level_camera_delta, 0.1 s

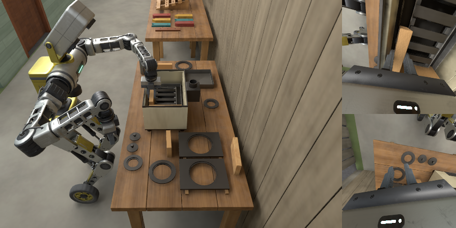R -261 781 690, 0 100 0, -40 0 92, 29. L -118 883 1113, -3 100 0, 100 3 0, 25. Base. Camera 1065, 0 68 73, 100 1 0

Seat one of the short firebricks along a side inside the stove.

R500500500 L500509499500500500475 B500500500
